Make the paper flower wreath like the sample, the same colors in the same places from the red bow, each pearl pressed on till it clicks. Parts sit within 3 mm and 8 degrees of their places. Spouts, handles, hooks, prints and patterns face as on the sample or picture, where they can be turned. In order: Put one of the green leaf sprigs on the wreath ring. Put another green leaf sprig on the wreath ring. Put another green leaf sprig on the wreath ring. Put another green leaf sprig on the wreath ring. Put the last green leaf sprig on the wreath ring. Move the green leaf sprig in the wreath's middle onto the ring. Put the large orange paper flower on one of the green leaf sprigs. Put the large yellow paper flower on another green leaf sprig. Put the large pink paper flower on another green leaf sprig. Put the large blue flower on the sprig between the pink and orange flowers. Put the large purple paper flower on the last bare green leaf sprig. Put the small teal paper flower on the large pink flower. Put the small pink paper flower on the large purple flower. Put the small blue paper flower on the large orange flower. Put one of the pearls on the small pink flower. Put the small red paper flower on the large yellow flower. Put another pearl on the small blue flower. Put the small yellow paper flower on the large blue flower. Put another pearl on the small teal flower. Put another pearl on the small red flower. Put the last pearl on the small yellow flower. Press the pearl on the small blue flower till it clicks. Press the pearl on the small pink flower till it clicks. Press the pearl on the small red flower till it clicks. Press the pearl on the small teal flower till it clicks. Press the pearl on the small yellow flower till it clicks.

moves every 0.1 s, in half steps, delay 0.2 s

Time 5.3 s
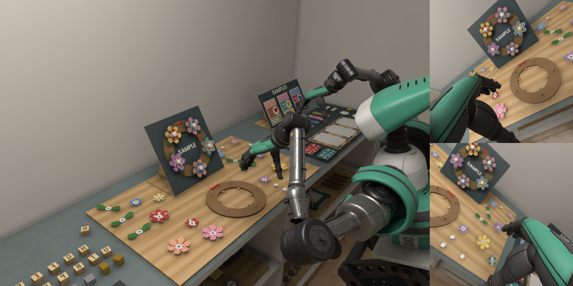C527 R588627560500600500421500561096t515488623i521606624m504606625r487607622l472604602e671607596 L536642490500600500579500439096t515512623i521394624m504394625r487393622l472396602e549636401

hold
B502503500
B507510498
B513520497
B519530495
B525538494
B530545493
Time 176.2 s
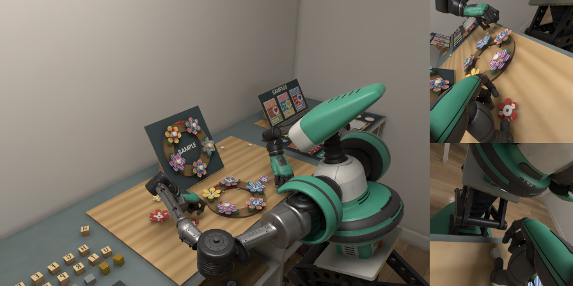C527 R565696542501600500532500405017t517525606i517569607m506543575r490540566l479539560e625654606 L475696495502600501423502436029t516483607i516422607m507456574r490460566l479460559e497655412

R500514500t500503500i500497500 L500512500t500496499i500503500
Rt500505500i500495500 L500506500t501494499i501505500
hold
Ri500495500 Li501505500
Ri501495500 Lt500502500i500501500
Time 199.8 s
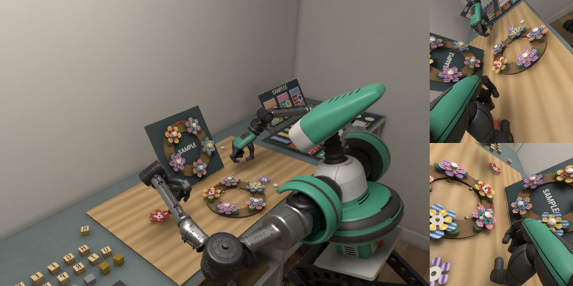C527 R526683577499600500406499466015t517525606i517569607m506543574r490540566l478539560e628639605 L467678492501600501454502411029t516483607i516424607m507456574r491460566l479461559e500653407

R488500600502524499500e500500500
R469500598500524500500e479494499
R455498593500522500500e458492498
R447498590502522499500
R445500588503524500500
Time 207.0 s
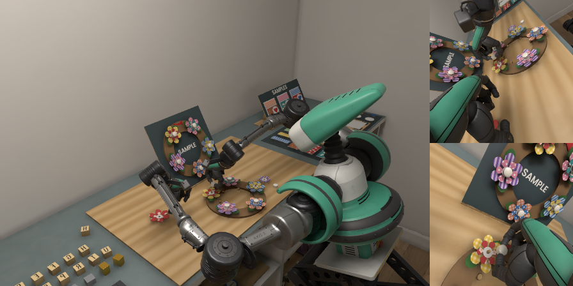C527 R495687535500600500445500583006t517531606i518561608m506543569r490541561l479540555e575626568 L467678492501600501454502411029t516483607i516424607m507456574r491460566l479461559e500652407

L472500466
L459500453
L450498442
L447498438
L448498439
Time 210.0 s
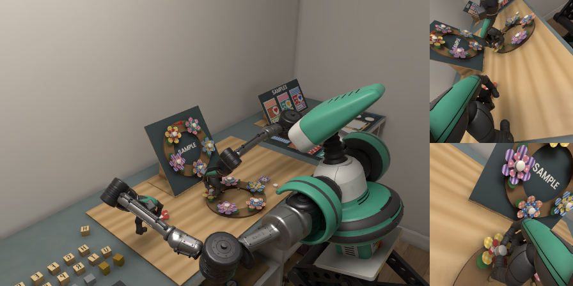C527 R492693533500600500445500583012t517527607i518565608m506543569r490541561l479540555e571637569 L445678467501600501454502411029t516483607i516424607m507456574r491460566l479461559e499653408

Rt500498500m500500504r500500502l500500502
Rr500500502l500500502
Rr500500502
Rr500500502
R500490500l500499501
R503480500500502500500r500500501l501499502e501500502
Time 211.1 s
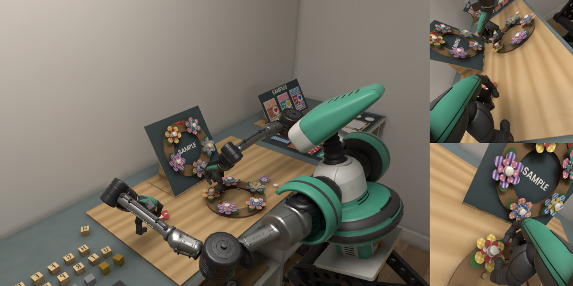C527 R495686534500600500449500586016t517525606i517569607m506543574r490540566l479539559e571636570 L445678467501600501454502411029t516483607i516424607m507456574r491460566l479461559e499653408

R593492525502528499500i500501501m500500501r500500501l500500501e544438526 Le500496497
R598496526502530499500t500499500e550436524
R600500527499532498500e552444522
R600500527499532498500e554444515
R601500526500532497500e554454518
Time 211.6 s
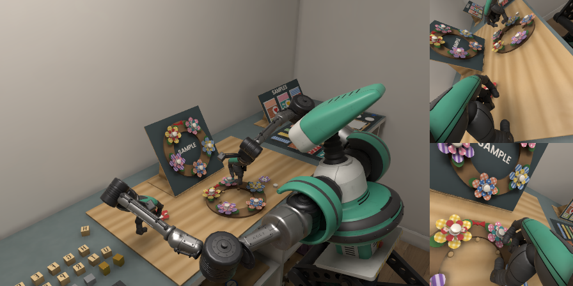C527 R521683540499600500475500597016t517525606i517569608m506543574r490540566l479539560e584622578 L445678467501600501454502411029t516483607i516424607m507456574r491460566l479461559e500653408

R601502526500532497500e555458514
R600502527500532497500e560450508
R598510526500530497500e559458506
R591514524499530498500e553478514
R575522519499526498500e535498518
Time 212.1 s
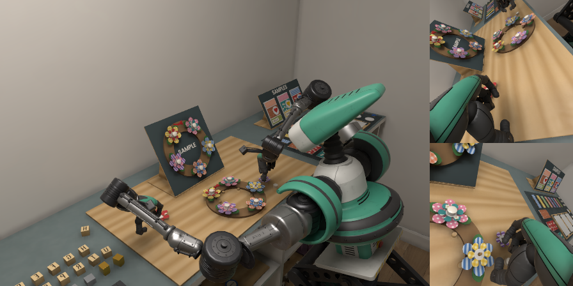C527 R545684547499600501500499600016t517525606i517569608m506543574r490540566l479539560e597612581 L445678467501600501454502411029t516483607i516424607m507456574r491460566l479461559e500653408

R554526515500520497500e520504518
R532524510500514497500e505504509
R515520503500508497500
hold
R502504499500502500500
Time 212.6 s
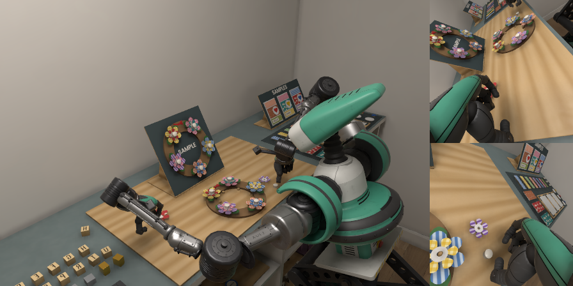C527 R560690551500600500519500598016t517525606i517569608m506543574r490540566l479539560e605609585 L445678468501600501454502411029t516483607i516424607m507456574r491460566l479461559e500652408

hold
hold
R493510501
R487520500
R487524500
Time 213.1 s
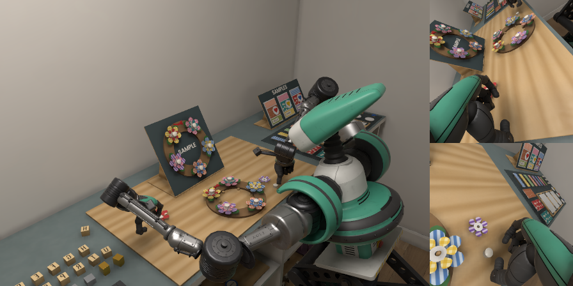C527 R560691551500600501520499598016t517525606i517569608m506543574r490540566l479539560e605610585 L445678467501600501454502411029t516483607i516424607m507456574r491460566l479461559e500652408

R491524502
R496526501
R500524500
R502520499
R500512500
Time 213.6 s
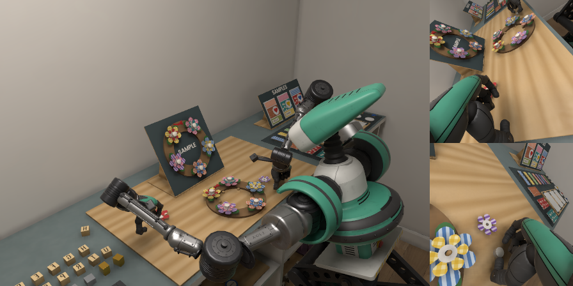C527 R557698551500600501520499598016t517525606i517569608m506543574r490540566l479539560e600613584 L445678467501600501454502411029t516483607i516424607m507456574r491460566l479461559e500652408

R500506500
hold
hold
Rt501502500i500497500
Rt501505500i500495500
hold
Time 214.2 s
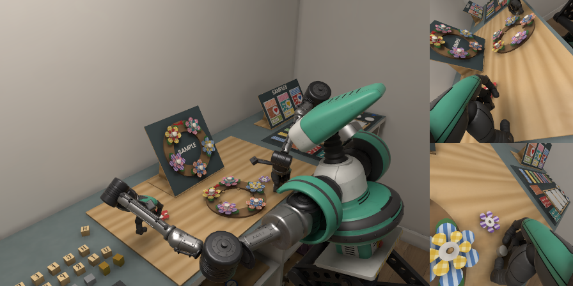C527 R557700551500600501520499598016t517525606i517569608m506543574r490540566l479539560e598614584 L445678467501600501454502411029t516483607i516424607m507456574r491460566l479461559e500652408

Ri500495500
Ri501495500
Rt500501500
Rt500502500i501495500
Rt500500499i500499499
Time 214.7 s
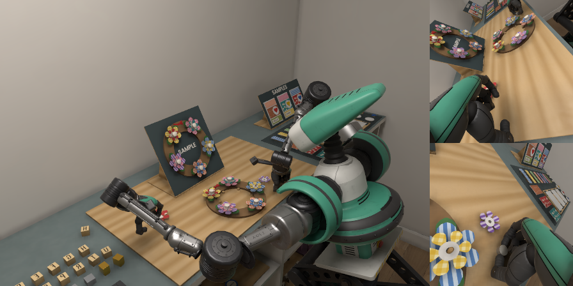C527 R558700551500600501520499598007t518530606i518562608m506543574r490540566l479539560e598614584 L445678467501600501454502411029t516483607i516424607m507456574r491460566l479461559e500652408

Rm500500497r500500497l500500498
Rt500503499i500497499
R500498500m500500497r500500497l501500497
R500492500i500497500m500500497r500500497
R500484500t500502499r500501498l501501498
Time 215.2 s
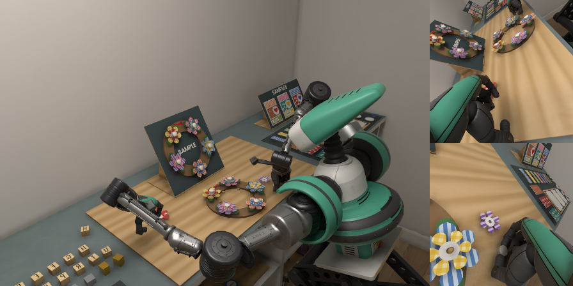C527 R557700551500600501520499598006t518531606i518561608m507543571r490540563l478539557e598614584 L445678467501600501454502411029t516483607i516424607m507456574r491460566l479461559e500652408

R500470500
R499458498l500501499
R489456493
R477460491
R460468483e483488475
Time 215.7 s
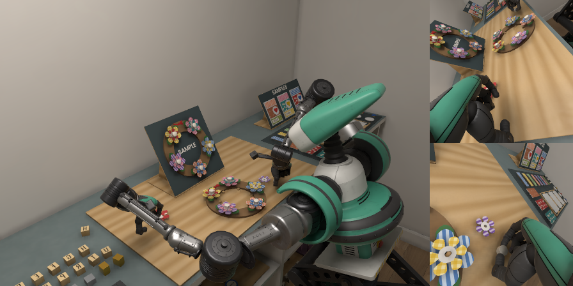C527 R557693551500600500520500598006t518532606i518561608m507543569r490541561l479540555e601612584 L445678467501600501454502411029t516483607i516424607m507456574r491460566l479461559e500652408

R448476478e470490470
R441486476
R444492476
R459498482
R476500489
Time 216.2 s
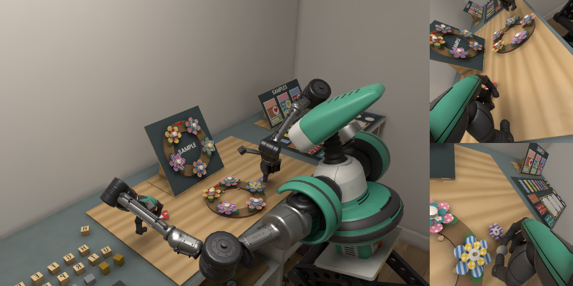C527 R543686545500600501520499598006t518532606i518561608m507543569r490541561l479540555e593610576 L445678467501600501454502411029t516483607i516424607m507456574r491460566l479461559e500653408

R489500496
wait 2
R502500499
R500500500
R494506499
R487512500
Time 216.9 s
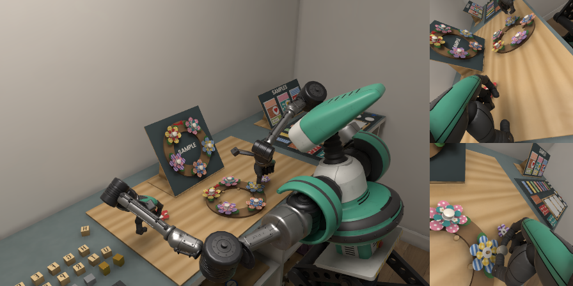C527 R540686543500600500520500598006t518532606i518561608m507543569r490541561l479540555e590611575 L445678467501600501454502411029t516483607i516424607m507456574r491460566l479461559e500653408

R487514500
R487516500i501496498m500500499
R493514501t500501500
R497512500
R500510500
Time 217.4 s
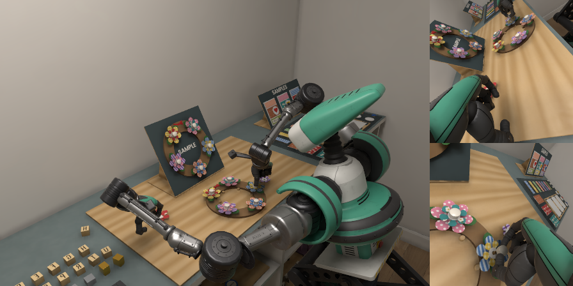C527 R537690543500600500520500598006t518532606i518561608m507543568r490541561l479540555e587613574 L445678467501600501454502411029t516483607i516424607m507456574r491460566l479461559e500653408

R500508500
R502508499
R502508499t500501499i500497498
Rt500500499i500499500
Rt500499500i500501500
